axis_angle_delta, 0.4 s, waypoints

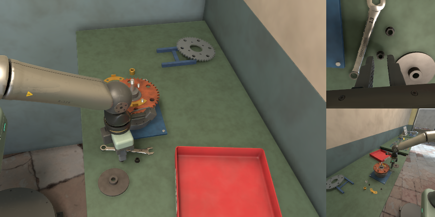R 515 -142 37, 0 0 -100, 17 -99 0, 21. Camera 487 -669 777, 18 66 -73, 97 -22 4

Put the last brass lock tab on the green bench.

position: 1.0 1.8 7.2; rotation: -0.04 -0.05 -1.00 1.6; gripper: 1.6
